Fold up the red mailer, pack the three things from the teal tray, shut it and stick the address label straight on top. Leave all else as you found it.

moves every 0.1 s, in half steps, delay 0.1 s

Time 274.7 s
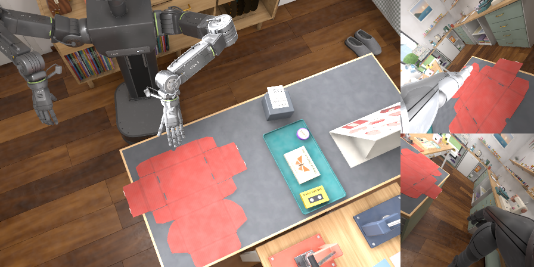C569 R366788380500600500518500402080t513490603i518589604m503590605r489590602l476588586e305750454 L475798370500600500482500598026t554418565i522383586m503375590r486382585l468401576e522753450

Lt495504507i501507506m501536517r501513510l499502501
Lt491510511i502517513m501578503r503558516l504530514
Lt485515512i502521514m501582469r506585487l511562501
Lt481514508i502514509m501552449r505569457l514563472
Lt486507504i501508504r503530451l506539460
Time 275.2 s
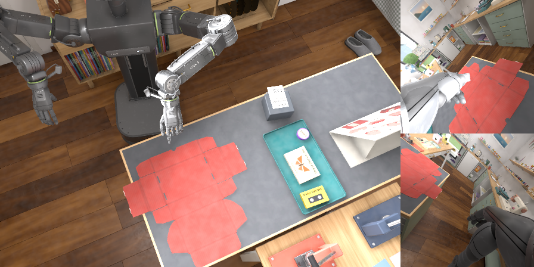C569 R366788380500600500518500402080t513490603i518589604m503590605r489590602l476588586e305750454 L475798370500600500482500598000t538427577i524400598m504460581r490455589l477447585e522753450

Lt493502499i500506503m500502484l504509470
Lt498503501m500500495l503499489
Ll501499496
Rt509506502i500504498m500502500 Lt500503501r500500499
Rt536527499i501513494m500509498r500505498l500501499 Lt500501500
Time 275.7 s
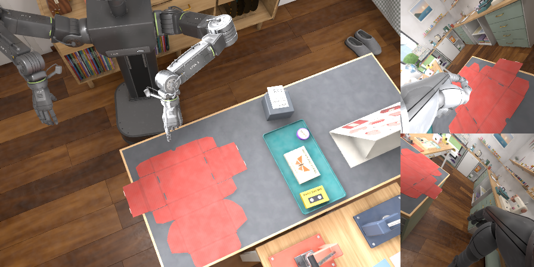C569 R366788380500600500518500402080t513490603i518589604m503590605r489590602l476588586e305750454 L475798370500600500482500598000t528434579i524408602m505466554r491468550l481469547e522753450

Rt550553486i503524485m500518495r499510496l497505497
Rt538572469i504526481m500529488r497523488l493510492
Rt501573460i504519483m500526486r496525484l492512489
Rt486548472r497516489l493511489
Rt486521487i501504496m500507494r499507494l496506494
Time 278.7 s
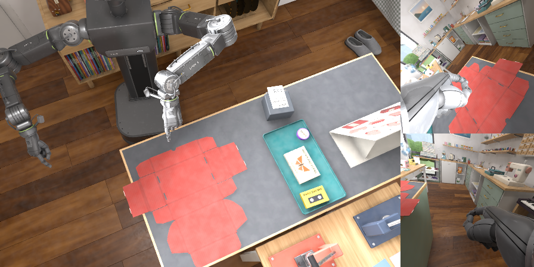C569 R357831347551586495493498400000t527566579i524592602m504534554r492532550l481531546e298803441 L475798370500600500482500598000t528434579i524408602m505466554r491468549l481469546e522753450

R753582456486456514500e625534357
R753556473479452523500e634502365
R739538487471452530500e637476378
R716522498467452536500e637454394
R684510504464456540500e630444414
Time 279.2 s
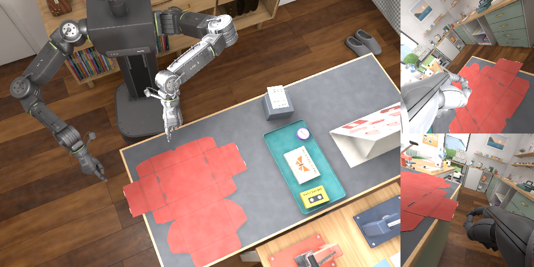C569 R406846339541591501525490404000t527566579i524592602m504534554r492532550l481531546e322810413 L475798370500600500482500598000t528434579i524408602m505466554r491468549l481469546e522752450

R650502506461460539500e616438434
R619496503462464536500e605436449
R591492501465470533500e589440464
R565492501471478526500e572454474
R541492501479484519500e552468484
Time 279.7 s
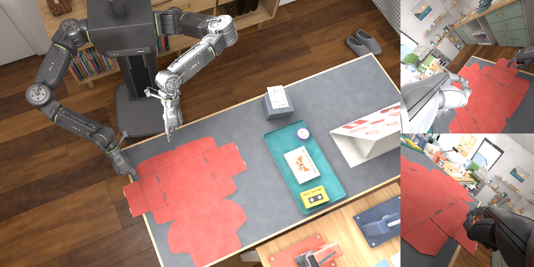C569 R433847338517597485553478418000t527566579i524592602m504534554r492532550l481531546e345798399 L476798370500600500482500598000t528434579i524408602m505466554r491468549l481469546e522753450

R522494500
R509494501494496507500
hold
hold
hold
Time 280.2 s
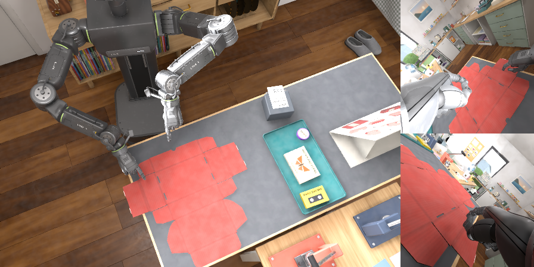C569 R437846338511597479559476423000t527566579i524592602m504534554r492532550l481531546e351794397 L475798370500600500482500598000t528434579i524408602m505466554r491468549l481469546e523752450

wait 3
R498498505
hold
hold
R499498503
hold
hold
R499522503499500498500 L520538503495502498500
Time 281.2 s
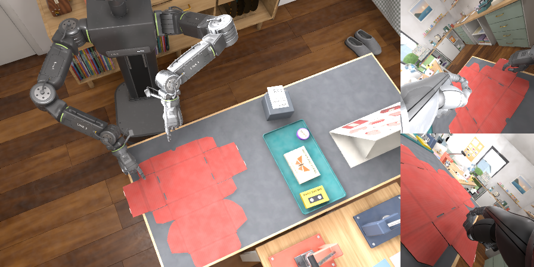C569 R437846338511597479559476423000t527566579i524592602m504534554r492532550l481531546e351794397 L476798370500600500482500598000t528434579i524408602m505466554r491468549l481469546e523752450

R499546503 L544576502490504497500
R501568502 L563610503486506497500
R503570501 L570620503486508497500e552566523
R501552502 L570622503486508497500e547566522
L568622504485508495500e543568522
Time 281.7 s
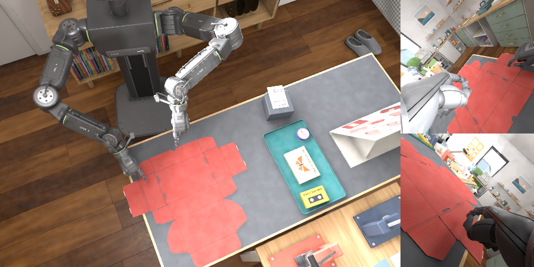C569 R437855338512597478559476423000t527566579i524592602m504534554r492532550l481531546e352800397 L484812370502600494484506599000t528434579i524408602m505466554r491468549l481469546e530761453

L566622505485506495500
L568622504483506496500e539590523
L568622504483506496500e535592525
L570622503483506496500
L561624502486506497500
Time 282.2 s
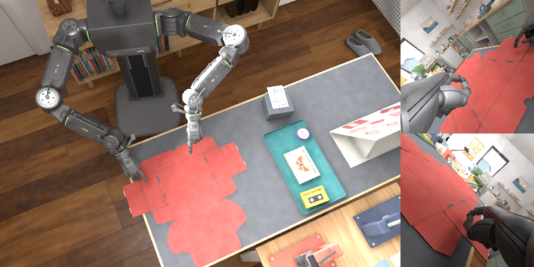C569 R437859338512597478559475423000t527566579i524592602m504534554r492532550l481531546e352802397 L498837369504599483490517598000t528434579i524408602m505466554r491468549l481469546e538777458

L548620503489506498500
L529588504
hold
hold
L499502503499500498500
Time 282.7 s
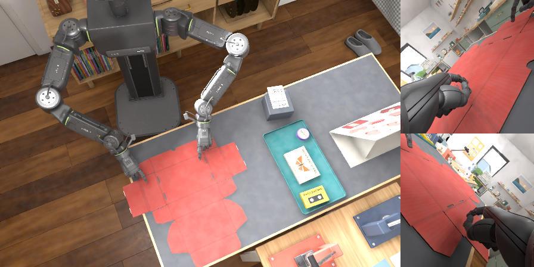C569 R438859338512597478559476423000t527566579i524592602m504534554r492532550l481531546e352802397 L508858369504597476494524597000t528434579i524408602m505466554r491468549l481469546e541790461

L498498501
hold
R498508501 L500506500
R502522499 L501520502
R503532501 L503530501
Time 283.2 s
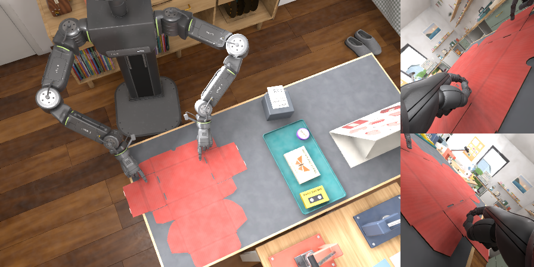C569 R437859338512597478559475423000t527566579i524592602m504534554r492532550l481531546e352802397 L508860369505597476494524597000t528434579i524408602m505466554r491468549l481469546e541790460

R503530501 L501530502
R499524503 L501524502e496506491
R499518503 L497518503
R499514503 L498514501
R498512501 L498512501i499500500
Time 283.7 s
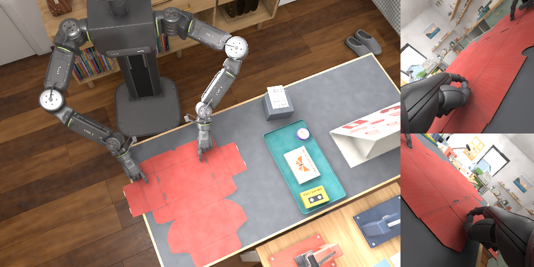C569 R438865338512597478559475423000t527566579i524593601m504534554r492532550l481531546e354806398 L508865369505597476494525597000t528434579i524406602m505466554r491468549l481469546e541792459

R498510501i500498501 Li500501500
hold
L499508498i500504501
Ri500495502
Li501504502
Ri500494502
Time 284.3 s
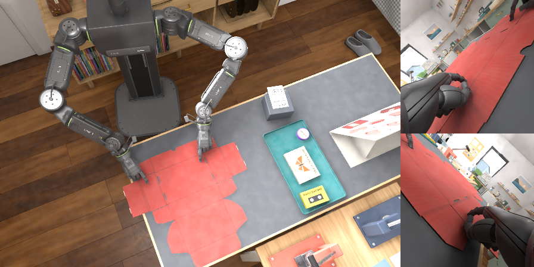C569 R438865338513597477559474423000t527566579i524595601m504534554r492532550l481531546e354807398 L508865369505597475494526596000t528434579i524405600m505466554r491468549l481469546e540793459

R497506503 L499506503
R486508518i500494503e485494501 L487508516i501506502
R474508538 L475508531i501507503
R464508550i500492503 L467508543
R462504557i500490504 L465506548i501509503
R460504558i500489504 L465506548i501511504
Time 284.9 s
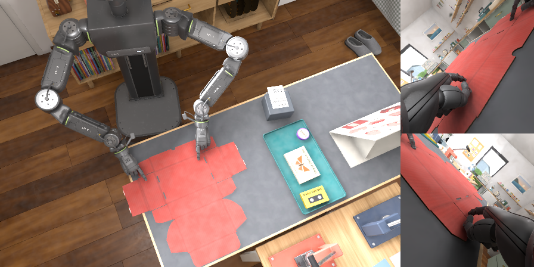C569 R435866343513597477559474423000t527566579i525599599m504534554r492532550l481531546e349807399 L505866373505597474493526596000t528434579i524401599m505466554r491468549l481469546e541794461

R460506558i500489504 L466506545i501512504
R460506558i499488504 L466506545i500513505
R458506559i499487504 L467506547
R458506559i499487505e454498520 L465506548i500514505e504502505
R458508559i499487504 L465506548e501500504
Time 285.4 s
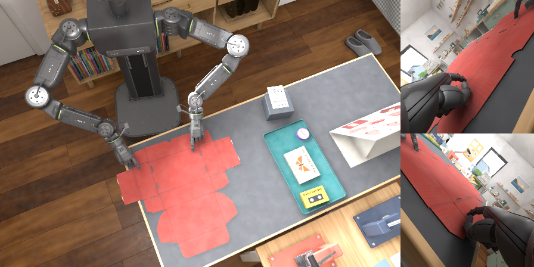C569 R427865355513596477559474423000t527566579i525596600m504534554r492532550l481531546e338808403 L499866382505596474493526596000t528434579i525403600m505466554r491468549l481469546e543796464

R460508558i498487504 L466508545i500514505
R461508556i498485505 L467508543504500500500i500515505
R464508552 L471508541i499516505
R468508545 L473508536
R478508532i498484505 L482508526
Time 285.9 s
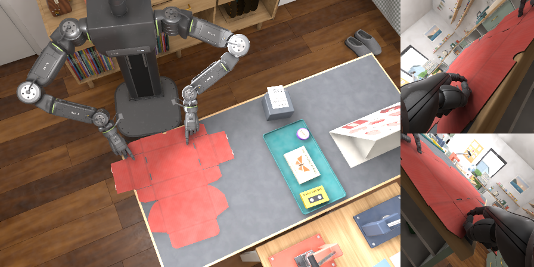C569 R420865366514596477559473423000t527566579i525595601m504534554r492532550l481531546e329809408 L492865391505596474493526596000t528434579i525404601m505466554r491468549l481469546e543796466

Li499517505
Ri498483505 Li499518505
hold
Ri498482505 Li498519505
hold
R498494505501498504500i498481505 L498496501506504500500i498519505
R502470510500494506500 L498472494508508499500i498520505
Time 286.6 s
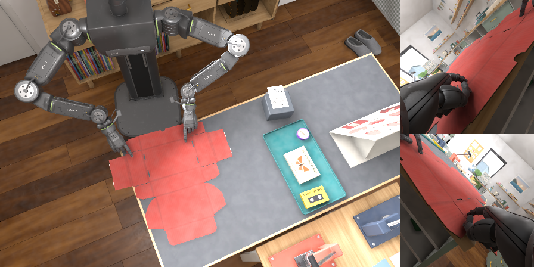C569 R418865368514596477559474423000t527566579i525595601m504534554r492532550l481531546e326809409 L491865393505596474493527596000t528434579i525405601m505466554r491468549l481469546e543797466

R509456524494486513500i498481505 L498458479515518499500
R520458540487474522500i498486502e515466483 L497460458520532497500e492450479
R530466555478464528500i500501500e524464478 L496468439525544497500i500502500
R535476564474460532500i501511498 L494476429527552498500i501489498e477440445
R537482567472456532500i501513498 L494480423527554498500i501486497e468448435
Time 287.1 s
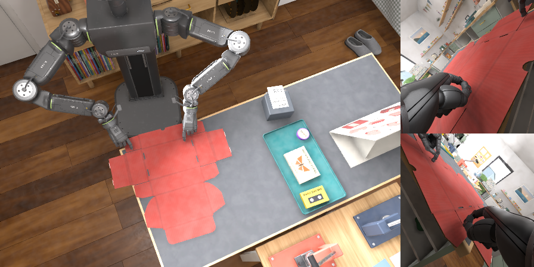C569 R420859373507596472570476433000t527566579i522576606m504534554r492532550l481531546e327804408 L490860387503599483509516598000t528434579i523424606m505466554r491468549l481469546e543790464

R537486567472456532500i501509498 L495480420527556498500i501488497e462462429
R537488567472456532500i501507497 L494480419525556499500i500493498e455480421
R537488567474456532500 L494480419525556499500i500496499e453504422
R534490566474456532500 L491482420526556501500e443520415
R533496564473458530500i500501500 L489484423526556501500e432534408
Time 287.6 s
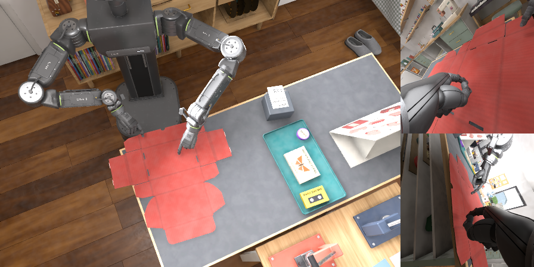C569 R428856386497589454591483462000t527566579i524591602m504534554r492532550l481531546e336799402 L490857371503600503546496589000t528434579i524408602m505466554r491468549l481469546e535783450

R528518556475466525500 L488488425526556501500
R518554540478476515500 L487492428524556501500
R513576516481486507500 L488504440522548502500
R509580490487494501500e519558505 L489522459515534501500
R509560479491498499500e512538504 L493534477508518499500
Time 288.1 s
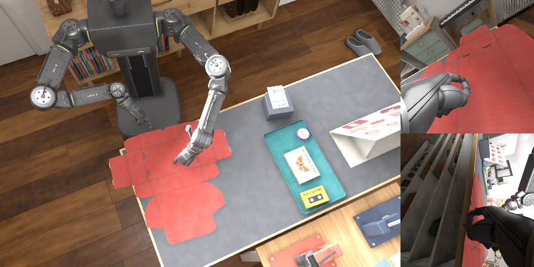C569 R433861395496579438599494485000t527566579i524592602m504534554r492532550l481531546e346803399 L489855356507598520576482563000t528434579i524407602m505466554r491468549l481469546e518791431

L497534493502508499500
R502514495 L502528499
hold
R499502498
L498516501
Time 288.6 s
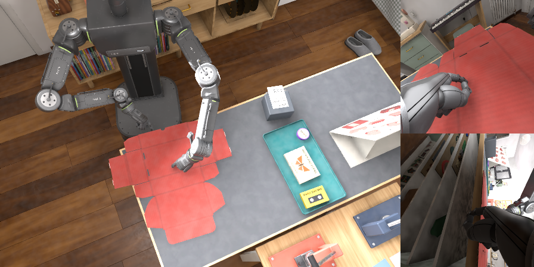C569 R435869393496576435599493487000t527566579i524592602m504534554r492532550l481531546e348807399 L488859353507597522581482556000t528434579i524406602m505466554r491468549l481469546e511796426

hold
Li499500500
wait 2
R499500498 Li499500500
R499502496
hold
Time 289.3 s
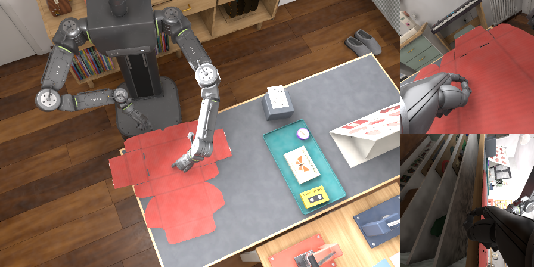C569 R435869392496576435599493487000t527566579i524592602m504534554r492532550l481531546e348808399 L488859353505598521581483556000t528434579i525408602m505466554r491468549l481469546e511797426

Li498500499
hold
hold
Li498501500
R501498497 Li498501501
R506496483
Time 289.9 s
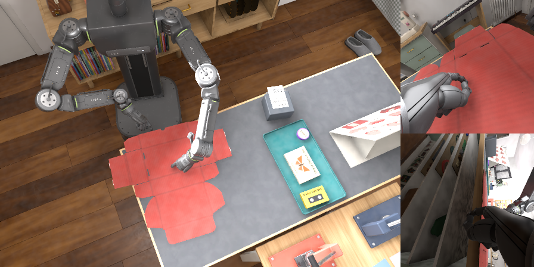C569 R435869392496576435599493486000t527566579i524592602m504534554r492532550l481531546e348808400 L488859353506598521581483556000t528434579i525408601m505466554r491468549l481469546e511797426

R511492468 Li498500501
R510482470
R504472483 Li498501501
R500460496
R498454501e494466496 Li498501501
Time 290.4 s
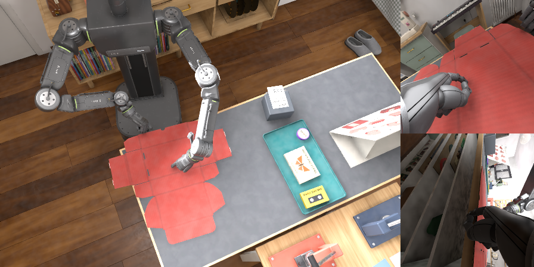C569 R436867388496576435599493487000t527566579i524592602m504534554r492532550l481531546e348805399 L488859353506598521581483556000t528434579i524408601m505466554r491468549l481469546e511797426

R500450496504502500500e498456494
R503448490507502502500i499501499e500448494 Li498501501
R506448483
R508448476504500500500i498502499 Li498500501
R510448464506500500500i497503499
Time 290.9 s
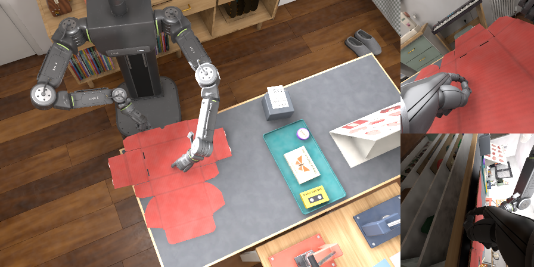C569 R436857387495578437599495486000t527566579i526590602m504534554r492532550l481531546e348797398 L488859353505598521581484556000t528434579i524408602m505466554r491468549l481469546e511797426

R512452454509502501500i497504499
R517458444512502504500 Li499499500
R520464436515502505500i496504499
R523474431517502504500i496503499
R522484429519502504500e531460497
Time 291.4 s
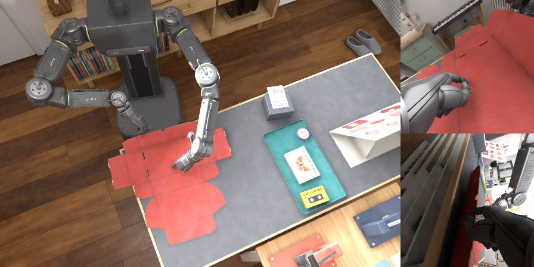C569 R439848379494581442599498487000t527566579i526591602m504534554r492532550l481531546e348788398 L488859353505598521581484556000t528434579i524407602m505466554r491468549l481469546e511797426

R521496432519502504500i495506498 Li501503501
R520504436517504504500 Li502505502
R519512443517504504500i494507498 Li503506502
R515516451517504504500 Li504507503
R512520463514502503500i494505498 Li503507503
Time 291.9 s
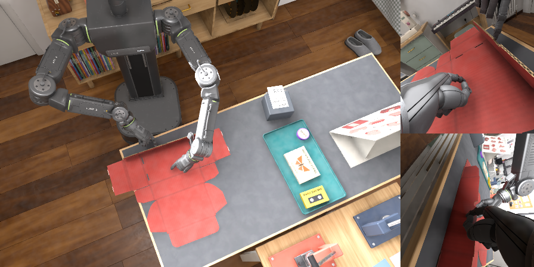C569 R443848367490588453599504486000t527566579i525592602m504534554r492532550l481531546e355781397 L488860352506598521581483557000t528434579i521401599m505466554r491468549l481469546e511797426

R508518471511502502500i495503498 Li503508503
R505516481507502502500i496502498 Li503509504
R503514486 Li503510504
R501510491i498501499 Li503513505
Ri498502499 Li504512504
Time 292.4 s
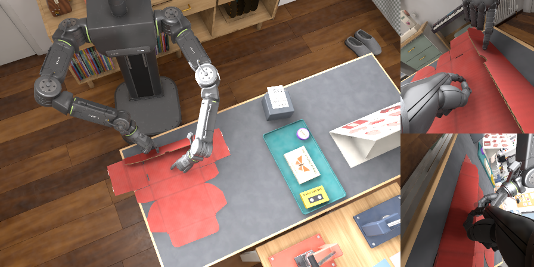C569 R445851362489591460599506487000t527566579i522595600m504534554r492532550l481531546e359781396 L488860352506598521581483557000t528434579i522401599m505466554r491468549l481469546e511797426

Ri499501500 Li504513505
Ri499501500 Li504514505
Li504515505
Ri499500500 Li504516505
R498510484501498504500i499500501 Li503516505
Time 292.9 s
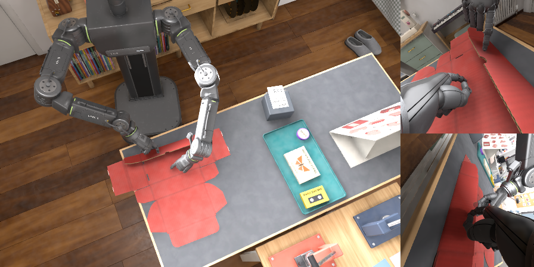C569 R445851361490591460599505487000t527566579i523595600m504534554r492532550l481531546e359782396 L487859352506598521580483557000t528434579i524403600m505466554r491468549l481469546e510797426

R494512462500490504500i499499501 Li501517505
R492514452499488503500i499498501 Li500517504
R492514458i497497502
Ri495496502e508504499 Li499514503
Ri493495503 Li498510502
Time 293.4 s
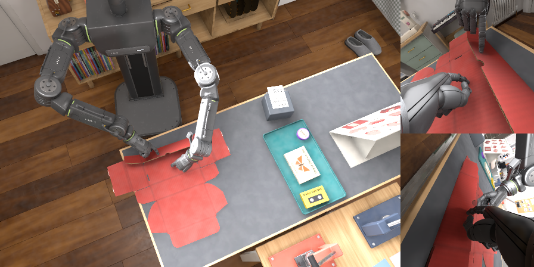C569 R444851357493591460600505494000t527566579i529598599m504534554r492532550l481531546e359783396 L487859353506598521581483557000t528434579i528412603m505466554r491468549l481469546e510797426

R498510490500504504500i492493504 Li497510502
Ri491493504 Li497509502
Ri490491504
Ri490490504 Li498508503
Ri490489504 Li498508503
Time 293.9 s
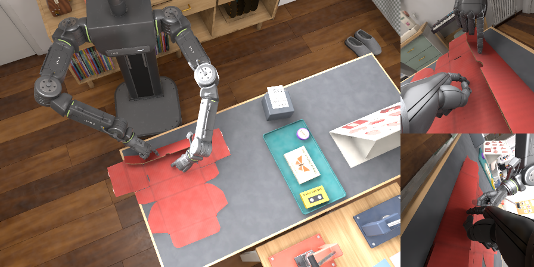C569 R444851356494591460600504495000t527566579i529599599m504534554r492532550l481531546e359782396 L487859353506598521581483556000t528434579i527412602m505466554r491468549l481469546e510797426

Li497508503
Ri490488504 Li497507502
Ri491487504 Li497507502
Li497507502
Ri493487504 Li497506502
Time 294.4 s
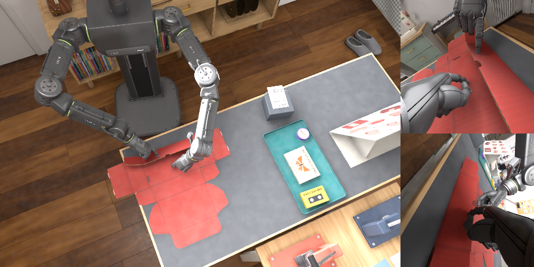C569 R444851356494591460600505495000t527566579i524595600m504534554r492532550l481531546e359782396 L487859353506598521581483556000t528434579i525410603m505466554r491468549l481469546e510797426

Li497506502
R496512491i495487504 Li497506502
Li497506502
hold
Ri496488504 Li497506502
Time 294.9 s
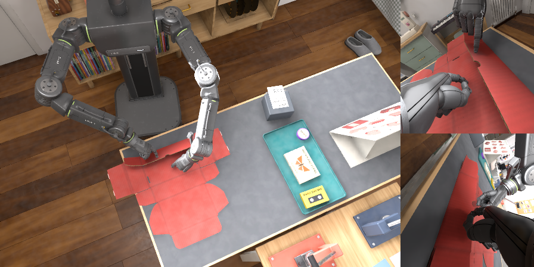C569 R444851356494591460600504495000t527566579i521593602m504534554r492532550l481531546e359782396 L487859353506598521581483556000t528434579i524409602m505466554r491468549l481469546e510797426

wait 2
Ri497488503
Ri498489503
Li498506501
hold
Ri499489503
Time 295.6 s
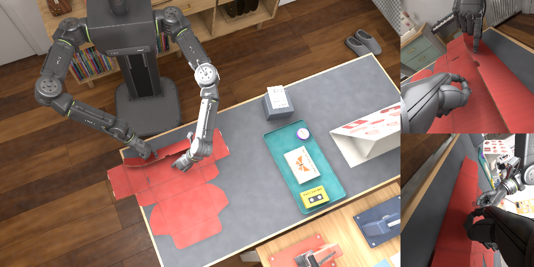C569 R444851355494591459600504495000t527566579i521592602m504534554r492532550l481531546e359783396 L487859353506598521581483556000t528434579i523408602m505466554r491468549l481469546e510797426

hold
Li499508502
Ri500490502 Li499508503
hold
Ri500489502
Ri501489503 Li498507503
Ri501488503
Ri501489503 Li499506502
Li499506502
Ri500491503
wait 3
Ri500492502
Ri501493502
hold
Ri501494502
hold
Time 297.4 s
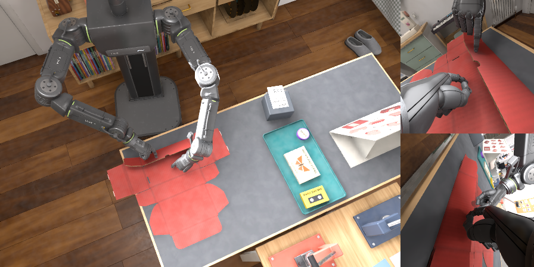C569 R444851355494591459600504494000t527566579i524590603m504534554r492532550l481531546e359782396 L487859353506598521581483556000t528434579i524408602m505466554r491468549l481469546e510797426

hold
Ri500494502
Ri500495502
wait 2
Ri501495501 Li499505502
hold
Ri501496501
hold
Li499505501
R494502507500502504500
R489482521495502504500i501496501
R481466540i501496501
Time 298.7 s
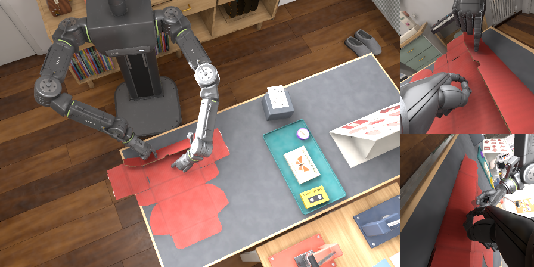C569 R444851355493591459600504493000t527566579i524591602m504534554r492532550l481531546e359782396 L487859353506598521581483556000t528434579i524408602m505466554r491468549l481469546e510797426

R475458557494500502500i500498501
R469464570499500503500e460466513 Li498505502
R466478578503500503500i499501500
R470490567508502503500i499502499
R481498544i499503499 Li498505502
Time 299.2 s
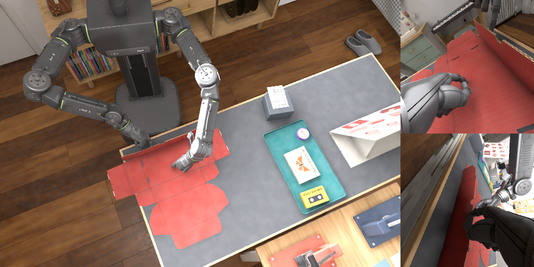C569 R438844368492590458600505493000t527566579i525589603m504534554r492532550l481531546e351776399 L487859353506598521581483556000t528434579i525408602m505466554r491468549l481469546e511797426

Ri500503499
hold
hold
Li498504502
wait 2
R501502502
Li498503501
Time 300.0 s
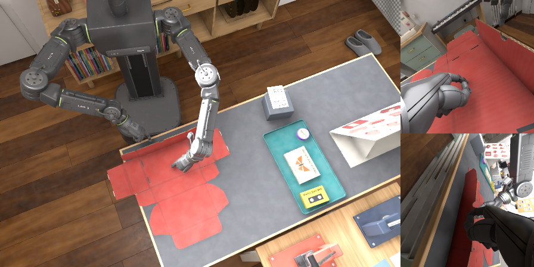C569 R437844372491591460600507493000t527566579i524592602m504534554r492532550l481531546e348775399 L487859353506598521581483556000t528434579i524408602m505466554r491468549l481469546e511797426

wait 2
R500512478480494493500
R503522458465492486500
R510522443470492488500
R517514438490496495500
R524508439505498502500e550480491 Li497503501
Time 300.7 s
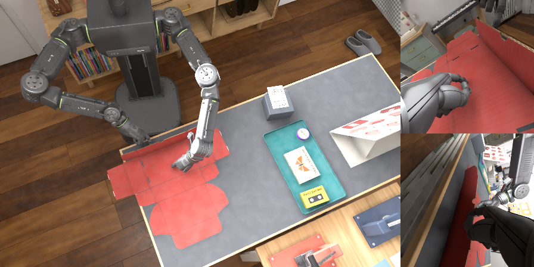C569 R437846366497586448600501495000t527566579i525592602m504534554r492532550l481531546e347781399 L487859353506598521581483556000t528434579i524408602m505466554r491468549l481469546e511797426

R525510443513500506500i499500500
R524514450516500507500
R519518456516500507500i498501499 Li498503501
R514518465513500506500i497501499
R511518472510502505500
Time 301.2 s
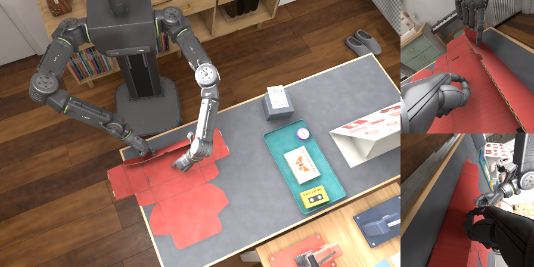C569 R442849356494589455600505497000t527566579i526591602m504534554r492532550l481531546e358777397 L487859353506598521581483556000t528434579i524408602m505466554r491468549l481469546e511797426

R507516480508502503500 Li498503501
R505514485i496500500
hold
hold
R501510491i496500501 Li500504501
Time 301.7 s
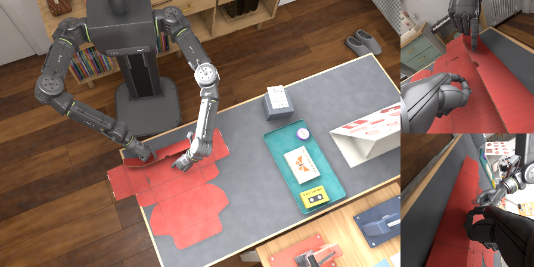C569 R444851353494591460600506498000t527566579i525590602m504534554r492532550l481531546e361779396 L487859353506598521581483556000t528434579i523407602m505466554r491468549l481469546e510797426

Ri496501501
Ri495501501
Ri495503500 Li501505502
R503514490i495504499 Li501504502
R505520485499502503500i495503499e516508498 Li502504502
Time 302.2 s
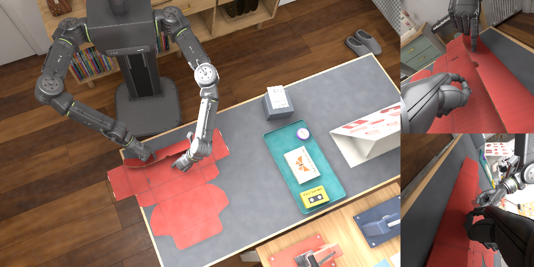C569 R444851353494591460600505498000t527566579i525590603m504534554r492532550l481531546e361780396 L487859353506598521581483556000t528434579i522407601m505466554r491468549l481469546e510797426

R506522483e521506498 Li502505502
R504522483e516508498
Ri495504498
Ri496506497
Ri496505498 Li504506502
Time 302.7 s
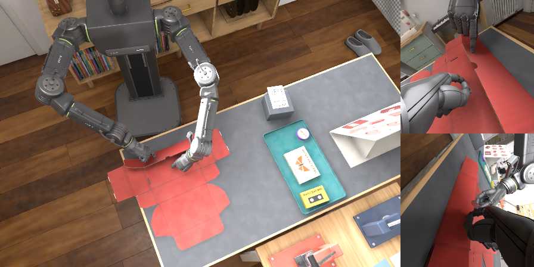C569 R444851352497591459600503500000t527566579i524590603m504534554r492532550l481531546e361781396 L487859353506598521580483557000t528434579i521407602m505466554r491468549l481469546e510797426

Ri496506498
hold
Li505506502
hold
Ri496506497 Li505506502
Li505506502
hold
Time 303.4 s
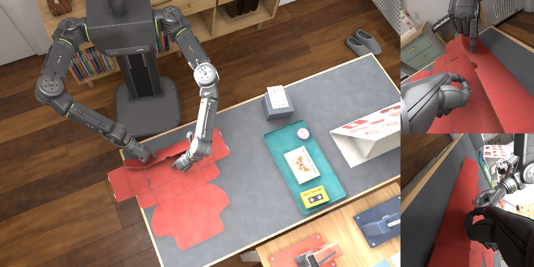C569 R444851352497591459600503500000t527566579i524591602m504534554r492532550l481531546e361781396 L487859353506598521580483557000t528434579i523407602m505466554r491468549l481469546e510797426

Ri496506498 Li505507502
Ri496507498
hold
hold
Ri497505498
Ri497505498
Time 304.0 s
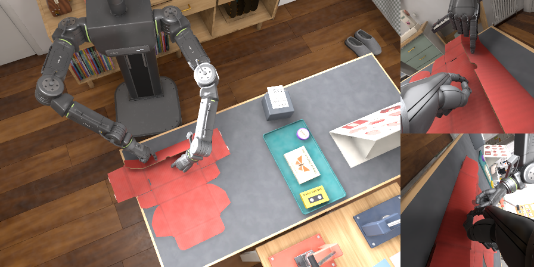C569 R444852352497591459600503500000t527566579i524592602m504534554r492532550l481531546e361781396 L487859353506598521580482557000t528434579i525408602m505466554r491468549l481469546e510797426

Li502506502
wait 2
Ri497505499
Li501506502
Ri498505498
Ri498506498
Ri498507497
hold
Ri498506497
